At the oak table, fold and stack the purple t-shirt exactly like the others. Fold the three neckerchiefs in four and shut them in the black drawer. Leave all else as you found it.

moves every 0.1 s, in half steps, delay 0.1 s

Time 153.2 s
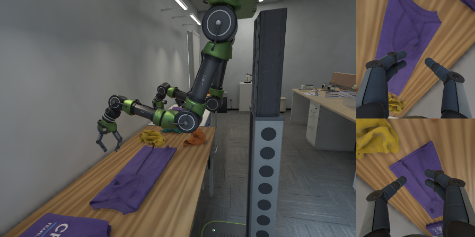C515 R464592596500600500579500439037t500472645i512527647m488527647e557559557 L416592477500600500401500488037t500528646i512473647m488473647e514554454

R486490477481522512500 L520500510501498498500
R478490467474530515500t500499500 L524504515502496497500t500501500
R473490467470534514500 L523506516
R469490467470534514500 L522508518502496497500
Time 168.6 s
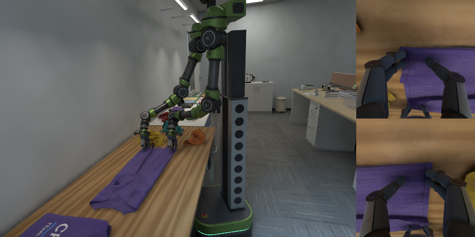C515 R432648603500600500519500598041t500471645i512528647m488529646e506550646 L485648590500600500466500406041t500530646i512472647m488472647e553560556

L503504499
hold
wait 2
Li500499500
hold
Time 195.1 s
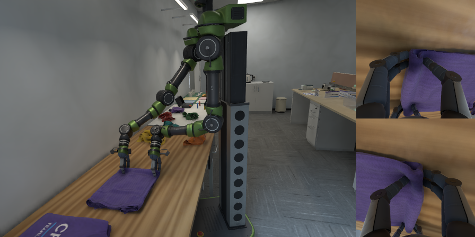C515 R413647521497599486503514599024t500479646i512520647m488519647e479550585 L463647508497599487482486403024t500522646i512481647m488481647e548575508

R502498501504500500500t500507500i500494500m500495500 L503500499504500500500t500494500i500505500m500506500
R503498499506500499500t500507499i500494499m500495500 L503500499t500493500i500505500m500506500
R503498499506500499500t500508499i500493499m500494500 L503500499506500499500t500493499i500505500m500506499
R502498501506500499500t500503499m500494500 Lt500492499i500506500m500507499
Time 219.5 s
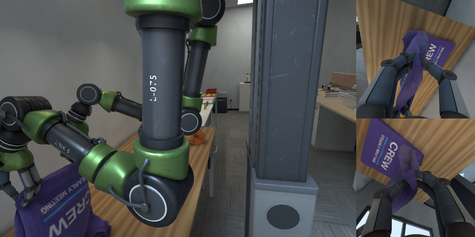C515 R414574409501600500589499545003t500484645i512504647m488504647e510547430 L402574359500600500400500508003t500515646i512495647m488495647e495548329

R469526509 L469526509
R470528507501504503500 L469528509
R470530507500504500500 L470530507
R470532507500506500500 L470530507
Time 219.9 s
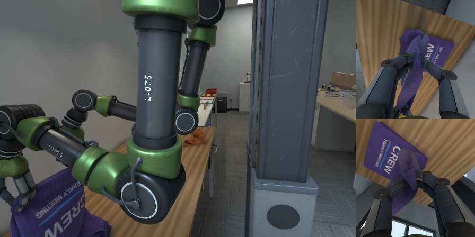C515 R408579410500600500590500543003t500484645i512504647m488504647e507546430 L396579361501600500400501508003t500515646i512495647m488495647e491548331

R469532509500506500500 L470532507502502501500
R470532510499506502500 L470532507
R470530510 L470532507
R470530507499504502500 L469530509499502502500
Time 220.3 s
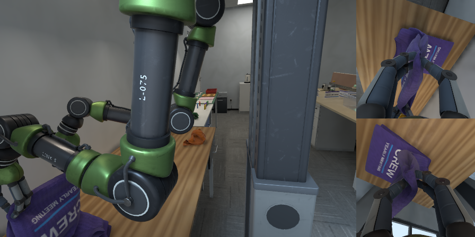C515 R403584412500600500591500540003t500484645i512504647m488504647e503545430 L390584362500600501400500509003t500515646i512495647m488495647e487547332

R470530507500506500500 L470530510
R470532507 L469530509
R469530509502506501500 L470530507
R471530508 L472530506
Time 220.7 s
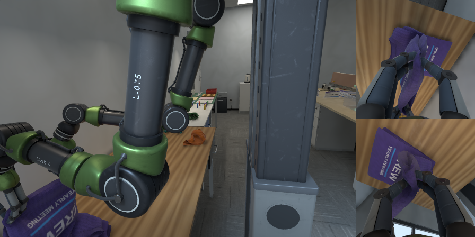C515 R397590413501600500593499538003t500484645i512504647m488504647e499543430 L385590363500600500400500510003t500515646i512495647m488495647e483546333

R481520507 L481520504
R491510504499502502500
hold
R503498499
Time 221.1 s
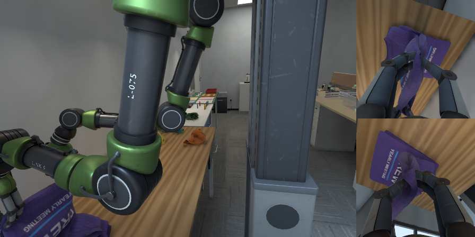C515 R394593414500600500593500536003t500484645i512504647m488504647e497543430 L382593364500600500400500510003t500515646i512495647m488495647e481546334

hold
hold
hold
hold
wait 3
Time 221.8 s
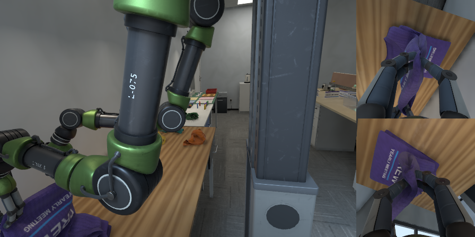C515 R394593414500600500593500536003t500484645i512504647m488504647e497543430 L382593364500600500400500510003t500515646i512495647m488495647e481546334

hold
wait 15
R515484498500498500500 L515484498
R529470495500496500500 L529470495
R540458492 L540458492
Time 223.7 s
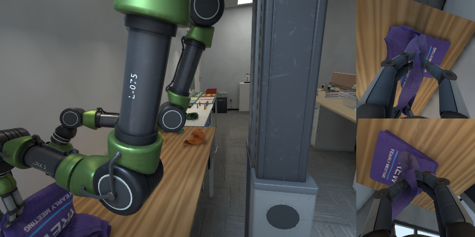C515 R396591413500600500593500537003t500484645i512504647m488504647e498543430 L383591364500600500400500510003t500515646i512495647m488495647e482546333

R546454491500494500500 L543454491
R546454491 L543454491
R543454491500494500500 L543456491
R540456492500494500500 L540456492
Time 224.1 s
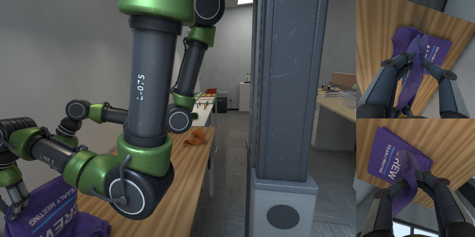C515 R403583412500600500592500540003t500484645i512504647m488504647e503545430 L391583362500600500400500510003t500515646i512495647m488495647e488547332

R540456492501494498500 L540456492
R540454492501494498500 L543454491500498500500
R543454491500494500500 L543454491
R543456491500494500500 L543456491
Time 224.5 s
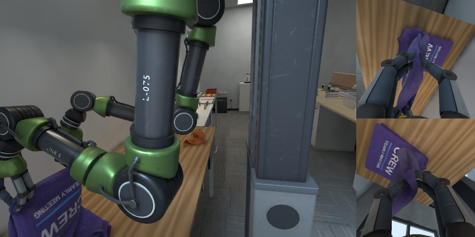C515 R409576410500600500590500543003t500484645i512504647m488504647e507546430 L397576361499600500400499509003t500515646i512495647m488495647e492548330

R543458491 L540458492
R543460491500496500500 L540460492
R540462492500496500500 L540462492
R540462492500496500500 L540460492501498498500
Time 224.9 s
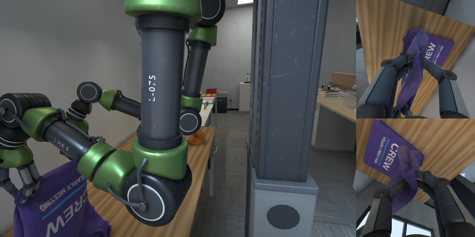C515 R416569409499600500589500546003t500484645i512504647m488504647e511547430 L404569359499600500400499509003t500515646i512495647m488495647e496548329

R540462492501496498500 L540460492
R540460492501494498500 L540460492
R540460492 L540462492
R543460491500494500500 L540462492
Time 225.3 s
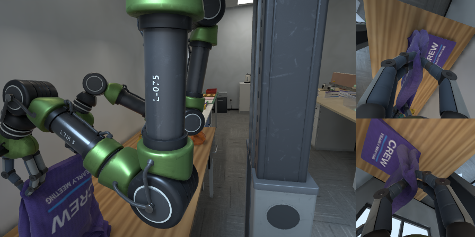C515 R423563407500600501588500548003t500484645i512504647m488504647e513547430 L410563358500600501400500508003t500515646i512495647m488495647e498549328

R542462493 L540462492
R541468495500496500500 L536466494498498499500
R538474495500496500500 L535472496
R538478495500496500500 L533478497
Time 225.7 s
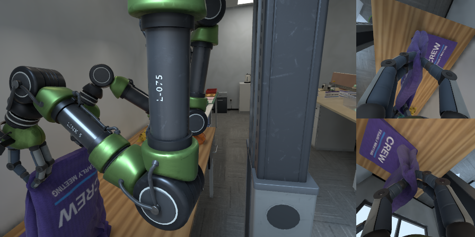C515 R430557406500600501586500550003t500484645i512504647m488504647e516548431 L417557357500600500400500507003t500515646i512495647m488495647e500549327

R537480497500494500500 L533482497
R537482497 L533482497
R537482497499496497500 L534482498
R537480497498496499500 L533480499
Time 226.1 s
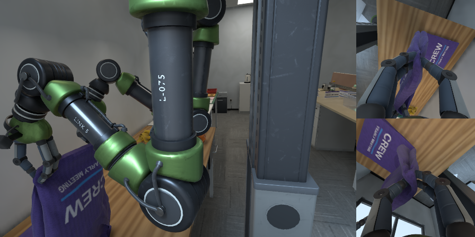C515 R435554405500600500585500553003t500484645i512504647m488504647e519548431 L422554356500600500400500507003t500515646i512495647m488495647e503549326

R537482497500496500500 L532482498
R530490497500496500500 L525490497
R523500498 L518500497
R515508498 L513508498
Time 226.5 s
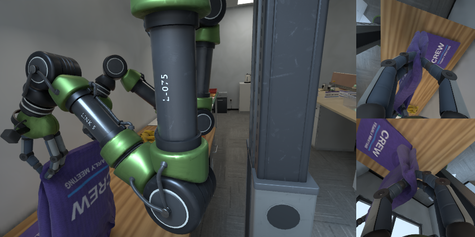C515 R440552405500600500584500555003t500484645i512504647m488504647e522548432 L426552356500600500400500507003t500515646i512495647m488495647e505549325

R511512497 L510510499
R511512497 L508512498
R511510497 L508510498
R510506499 L508508498
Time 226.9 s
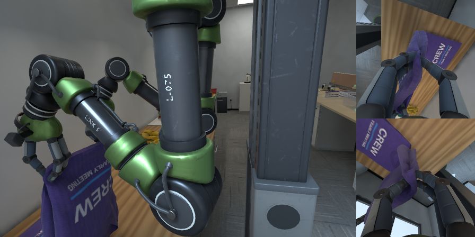C515 R442554404500600500584500555003t500484645i512504647m488504647e525549432 L427554355500600500400500507003t500515646i512495647m488495647e508548324

hold
hold
hold
hold
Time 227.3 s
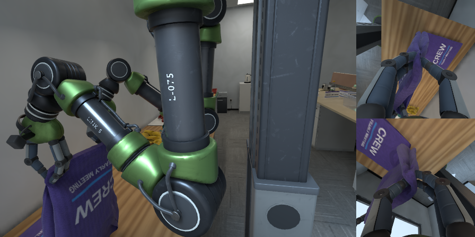C515 R443555404500600500584500555003t500484645i512504647m488504647e525549432 L428555355500600500400500507003t500515646i512495647m488495647e509548323

hold
hold
hold
hold
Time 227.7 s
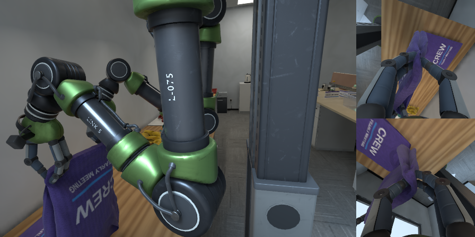C515 R443555404500600500584500555003t500484645i512504647m488504647e525549432 L428555355500600500400500507003t500515646i512495647m488495647e509548323

R500506500 L500504500
R499514502 L500512500
R496520502500502500500 L499518502
R498522503 L500520500
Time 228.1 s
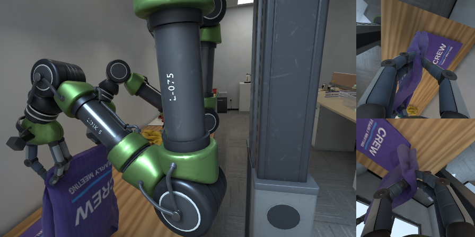C515 R442557405500600500584500555003t500484645i512504647m488504647e526549433 L427557356500600500400500507003t500515646i512495647m488495647e509548323

R499520502 L500520500
R497520501499502502500 L497518501
R489518503 L489516503
R482516506500504500500 L481514504501500503500
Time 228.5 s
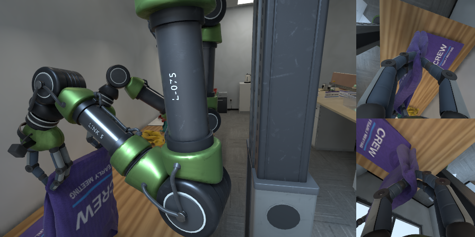C515 R441560405500600500585500553003t500484645i512504647m488504647e528549433 L427560356501600500400501507003t500515646i512495647m488495647e511548322

R474514507 L472514506
R471514508502504501500 L472516506
R472514506502504501500 L471514508
R474514507 L472514506
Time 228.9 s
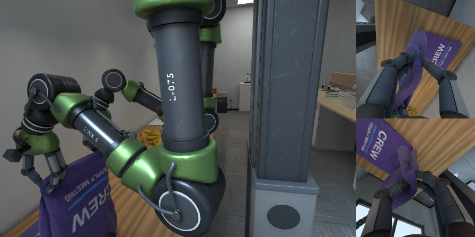C515 R436563406500600500586499551003t500484645i512504647m488504647e525549432 L421563357500600500400500507003t500515646i512495647m488495647e508548324

R472516506499504502500 L472516506
R471520508499504502500 L471520508500502500500
R469524509499506502500 L470524507
R469526509 L469524509
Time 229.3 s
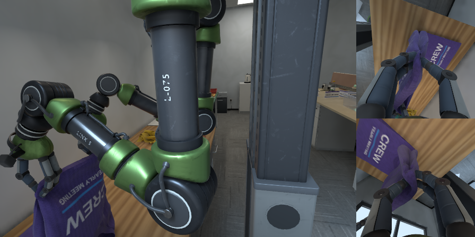C515 R431567407500600500587500549003t500484645i512504647m488504647e522548432 L416566358500600500400500507003t500515646i512495647m488495647e505549325

R469526509500506500500 L470526507
R469524509 L470526507
R469524509500504500500 L470524507
R470526507500504500500 L470524507500502500500
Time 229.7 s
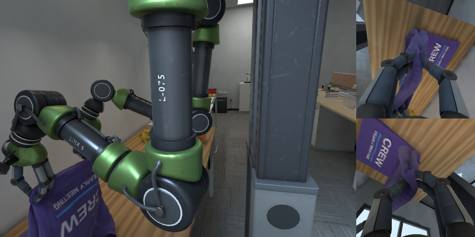C515 R425571409500600500588500547003t500484645i512504647m488504647e519548432 L410571360500600500400500507003t500515646i512495647m488495647e501549327

R469526509502506501500 L470524507
R469526509 L469526509
R469526509501506503500 L469528509501502503500
R469528509499506502500 L469530509
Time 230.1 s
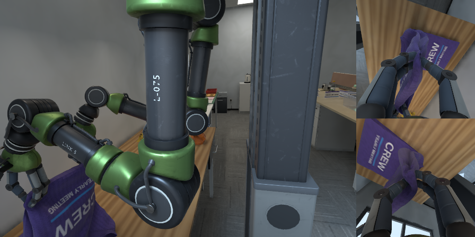C515 R419576410500600500590500544003t500484645i512504647m488504647e516548431 L405576361500600500400500508003t500515646i512495647m488495647e498549328

R469530509 L470530507
R470532507500506500500 L470530507
R470532507500506500500 L470530507500502500500
R469530509500506500500 L470530507
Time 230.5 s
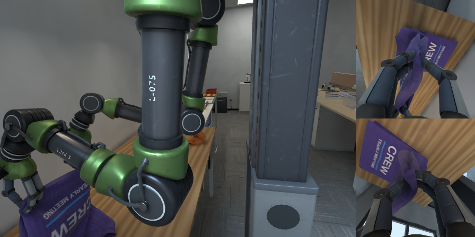C515 R413582412500600500591500541003t500484645i512504647m488504647e512547431 L399581362500600500400500509003t500515646i512495647m488495647e494548330

R467530508499506502500 L470530507
R469532509502506501500 L471532508
R469532509502506501500 L470532510
R469530509502506501500 L469530509
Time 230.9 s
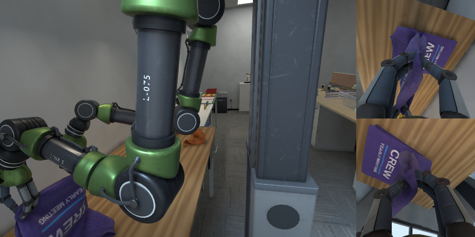C515 R407587413500600500593500538003t500484645i512504647m488504647e508546431 L394587364500600500400500510003t500515646i512495647m488495647e490548331

R469530509499506502500 L470530507
R470528507499506502500 L470528507
R481520504 L481520504500502500500
L491510504
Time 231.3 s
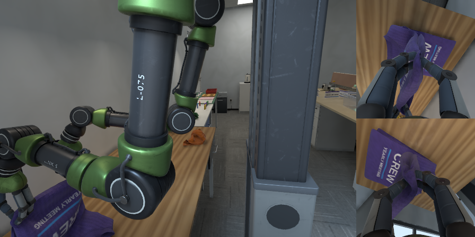C515 R402592414500600500594500535003t500484645i512504647m488504647e504545430 L388592365500600500400500510003t500515646i512495647m488495647e486547333

R499502502
hold
L504498500
hold
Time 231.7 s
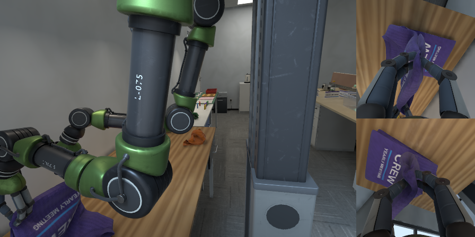C515 R402593414500600500594500535003t500484645i512504647m488504647e504545430 L388593365500600500401500510003t500515646i512495647m488495647e486547333

hold
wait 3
R503496499e498506499 L503496499e497506501
Re497512501 Le497512501
Re496518500 Le496518502
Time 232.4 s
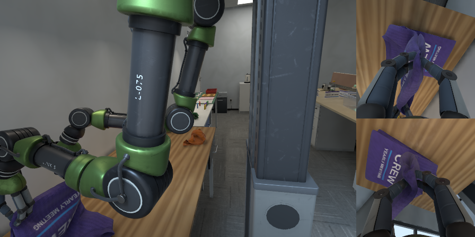C515 R402593414500600500594500535003t500484645i512504647m488504647e504546430 L388593365500600500401500510003t500515646i512495647m488495647e486548333

Re496524500 Le494524501
Re494528499 Le493528503
Re493534500 Le493534503
Re491538499 Le491538504
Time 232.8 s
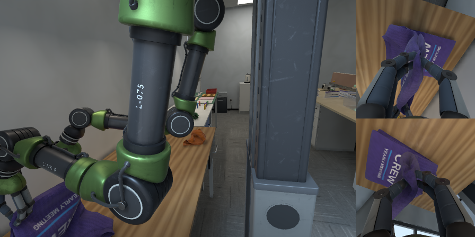C515 R401593414500600500594500535003t500484645i512504647m488504647e503550430 L388593365500600500401500510003t500515646i512495647m488495647e485552333

Re491542499 Le490542505
Re488544500 Le488544504
Re487546499 Le485546505
Re485546498 Le484548507
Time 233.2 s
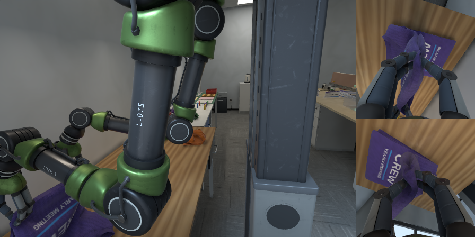C515 R402593414500600500594500535003t500484645i512504647m488504647e502558430 L388593365500600500401500510003t500515646i512495647m488495647e483560334

Re482548498 Le482548506
Re482548498 Le481548507
Re480546497 Le481548507
Re480546497 Le479546508
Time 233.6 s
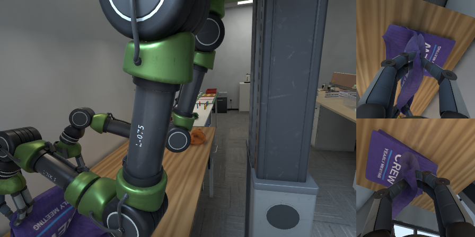C515 R402593414500600500594500535003t500484645i512504647m488504647e499566430 L388593365500600500401500510003t500515646i512495647m488495647e481568335

Re480544497 Le479546508
Re478544498 Le479546508
Re478544498 Le478546510
Re476544497 Le475544510
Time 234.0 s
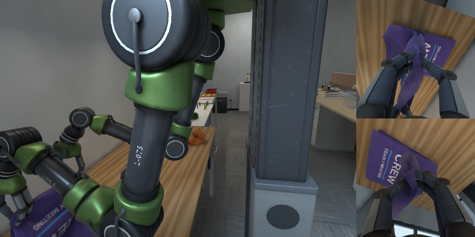C515 R402593414500600500594500535003t500484645i512504647m488504647e496574430 L388593365500600500401500510003t500515646i512495647m488495647e477576336

Re476542497 Le475544510
Re476538497 Le476540509
Re480532497 Le479534508
Re482526498 Le482526506
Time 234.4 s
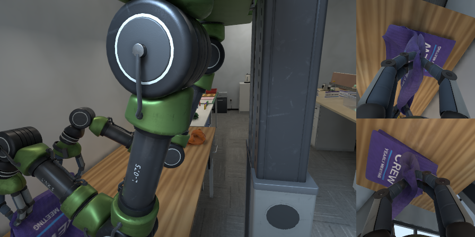C515 R402593414500600500594500535003t500484645i512504647m488504647e492581429 L388592365500600500401500510003t500515646i512495647m488495647e474583337

Re487520499 Le487520506
R502500501 L503500499
Re493510500 Le493510503
hold
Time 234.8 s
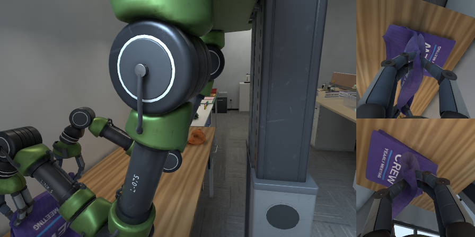C515 R401593414500600500594500535003t500484645i512504647m488504647e491583429 L388592365500600500401500510003t500515646i512495647m488495647e472586338

hold
hold
R503500499
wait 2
R491512504500502500500 L491512504
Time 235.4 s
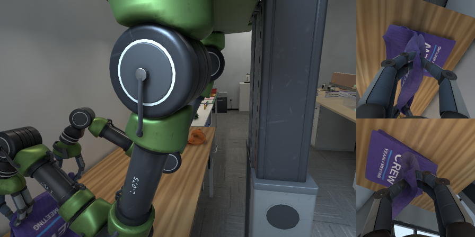C515 R402593414500600500594500535003t500484645i512504647m488504647e490584429 L388593365500600500401500510003t500515646i512495647m488495647e472586338

R478524505 L478524505
R470532507500504500500 L470534507
R465534507 L467536508
R467536508502504501500 L467536508501500503500
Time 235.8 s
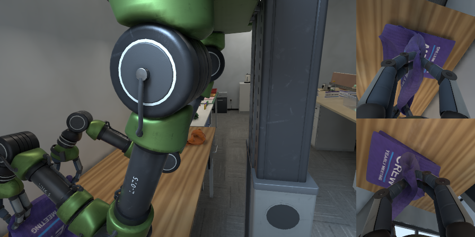C515 R397597415500600500594500533003t500484645i512504647m488504647e489583429 L383598366501600500401501510003t500515646i512495647m488495647e470586338

R467536508501504503500 L468534506
R467534508499504502500 L468534506
R465534507499504502500 L468534506
R465534507500504500500 L467536508
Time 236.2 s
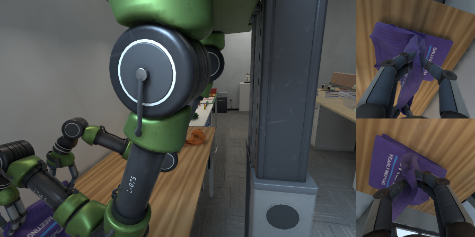C515 R391604417500600500595500531003t500484645i512504647m488504647e487582429 L377604367500600500401500510003t500515646i512495647m488495647e469585339

R465536507500504500500 L467536508
R467534508500504500500 L468534506500500500500
R469532509501504498500 L468532506499500497500
R470532507499504497500 L471532505
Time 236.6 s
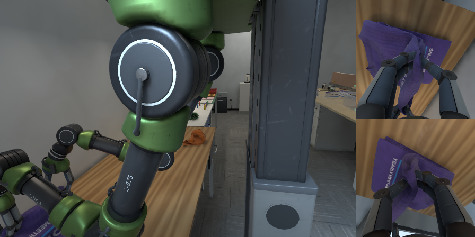C515 R384610418501600500596499529003t500484645i512504647m488504647e483580430 L371610368500600500401500510003t500515646i512495647m488495647e465584340

R470532507499504497500 L470532507498502496500
R470532507498504496500 L470532507498502496500
R470532507499504497500 L470532507
R470532507499504497500 L470532507499502497500
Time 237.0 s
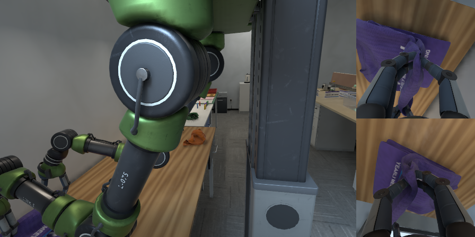C515 R379616419503600499596497527003t500484645i512504647m488504647e479577430 L366616370503600499401503511003t500515646i512495647m488495647e461581341

R470532507499504497500 L472532506500502496500
R470532507498504496500 L472532506500502496500
R470530507499504494500 L472530506500500496500
R475528506499504494500 L475528506499500494500
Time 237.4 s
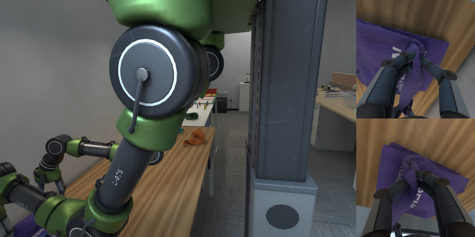C515 R373622420506600499597494525003t500485645i512504647m488504647e473574430 L361622371506600499401506512003t500515646i512495647m488495647e456579342

R478524505499502494500 L478524505497502493500
R481522504498502492500 L481522504498502492500
R482520506498502492500 L482520503498502492500
R483520504498504492500 L482518503498502492500
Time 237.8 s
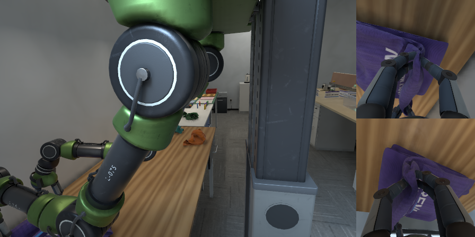C515 R369626421511599497597490524003t500485645i512504647m488504647e467569430 L357626372511599497401511512003t500515646i512495647m488495647e450575344

R483520504498504492500 L483520504498502492500
R483520504498502492500 L483520504498502492500
R482520506498502492500 L483520504498500492500
R482520506498502492500 L483520504498500492500
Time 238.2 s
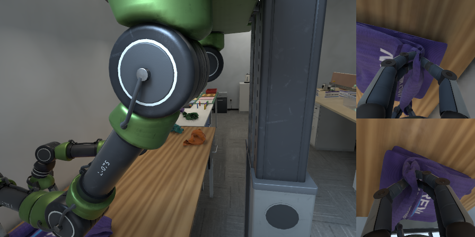C515 R366630422516599496596485522003t500485645i512504647m488504647e461562431 L354630372516599496402517513003t500515645i512495648m488495647e445570345

R483518504498502492500 L485518505498502492500
R491512504 L489512503
hold
hold
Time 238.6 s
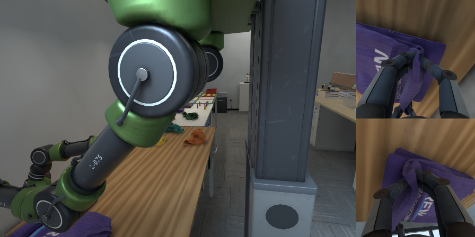C515 R364633422520598495596481522003t500485645i512504647m488504647e454555431 L351633373520598495403521513002t500515645i512495648m488495647e440566347

hold
hold
hold
hold
R503498499
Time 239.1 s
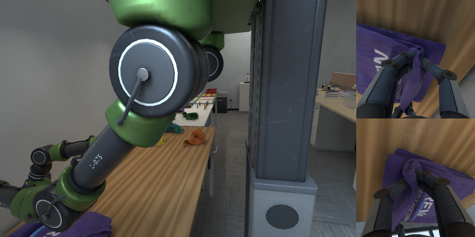C515 R364633422520598495596482522003t500485645i512504647m488504647e454555431 L351633373520598495403520513002t500515645i512495648m488495647e440566347

hold
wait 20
R503496502501500503500t500521490i500485492m500485492 L503498499501498503500t500479490i500516491m500514492
R502496501502500504500t500506497i500502498m500502498 L502496501501498506500t500494496i500499497m500498498
R502496501503500507500t500488500i500517500m500521500 L502496501501498506500t500513500i500480499m500479500
